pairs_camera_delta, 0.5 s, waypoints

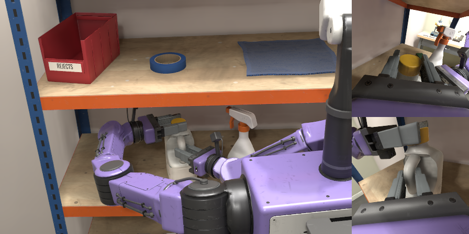R 21 104 1561, -68 -26 68, 73 -35 59, 25. L 13 17 1569, 95 -20 25, 31 43 -85, 46. Camera 1807, -6 -88 -47

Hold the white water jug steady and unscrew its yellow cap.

R: position x=-1 y=+0 z=+0 rotation rx=+0.3 ry=+0.2 rz=-0.2 grip=-8 | L: position x=-1 y=-2 z=+1 rotation rx=-1.9 ry=-31.5 rz=-17.2 grip=-10
